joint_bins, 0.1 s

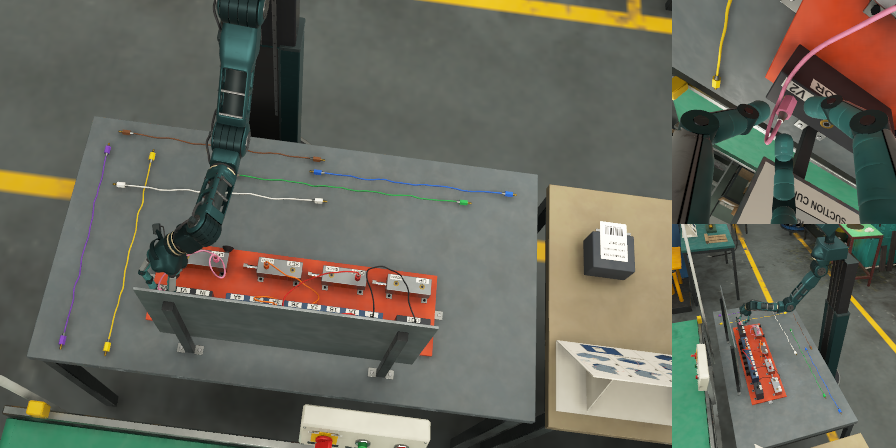R joints 4 30 73 -49 -79 -85, 638 -137 114, 41 -17 -90, 4 99 -16, 34, tips 0 -23 152, 26 15 154, -20 12 153. Torso joints 775. Base. Camera 1169 254 1927, -39 1 -92, -11 99 6

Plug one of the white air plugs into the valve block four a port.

127 118 152 128 129 129 53 128 128 128 127 127 127 128 128 128 128 128 128 128
